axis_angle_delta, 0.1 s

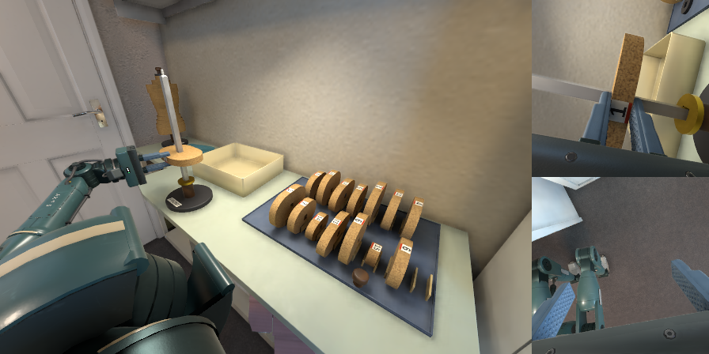R 300 -358 222, 0 0 -100, 0 -100 0, 110. L 216 715 181, 99 -11 1, 1 0 -100, 21. Base. Head 50 28. Camera 88 70 424, 57 68 -47, 77 -64 0

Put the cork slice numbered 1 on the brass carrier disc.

right position: 0.0 0.0 0.0
left position: 0.0 0.0 -4.8; rotation: 0.16 0.94 0.31 0.2; gripper: 1.6
head: -0.1 0.0
